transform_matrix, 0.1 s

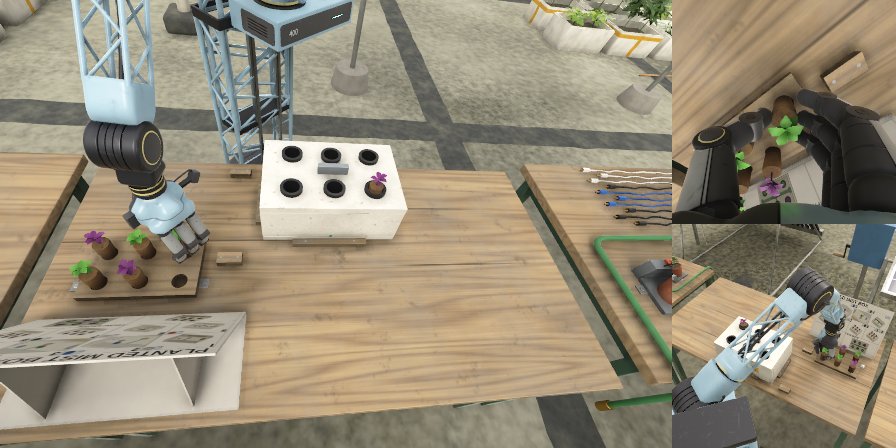R 390 -653 71, 3 1 -100, 100 8 3, 31, tips 0 -27 175, 30 24 177, 0 27 178, -30 24 178. Camera 859 -771 716, -30 51 -81, 77 63 12
matrix: -0.077 0.997 0.031 0.390 0.997 0.077 0.007 -0.653 0.004 0.032 -0.999 0.071; gripper: 0.031; thumb: 0.000 -0.027 0.175; index: 0.030 0.024 0.177; middle: 0.000 0.027 0.178; ring: -0.030 0.024 0.178

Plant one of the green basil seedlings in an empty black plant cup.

matrix: -0.077 0.997 0.032 0.391 0.997 0.077 0.006 -0.651 0.004 0.032 -0.999 0.092; gripper: 0.016; thumb: 0.000 -0.023 0.175; index: 0.030 0.022 0.177; middle: 0.000 0.021 0.177; ring: -0.030 0.022 0.178
